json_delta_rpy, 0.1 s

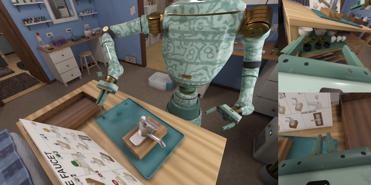R 545 -371 128, 85 -3 -53, -3 -100 0, 12. L 270 210 -26, 74 -67 -7, -67 -74 6, 110. Base. Camera 867 89 567, -67 -42 -61, -47 88 -8

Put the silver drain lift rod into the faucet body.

{"right": {"position": {"x": 0.0, "y": 6.7, "z": 8.3}, "rotation": {"roll": 0.0, "pitch": 0.1, "yaw": 1.2}, "grip": 0.08}}
